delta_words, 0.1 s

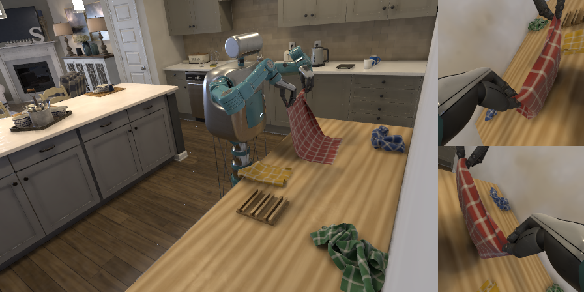R 301 448 1359, 1 100 -1, 99 -1 -11, 0, tips 18 42 124, 20 53 126, 5 49 126. L 457 449 1581, 0 100 0, -45 0 89, 0, tips 18 -39 126, 22 -53 126, 5 -47 126. Base. Camera 1616, -5 43 90, 99 11 0

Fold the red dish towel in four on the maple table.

R down 1 tipaway 0t500521490i500483493m500491495 L right 1 down 1 tipaway 0t499478491i497516494m500506496 B500500500
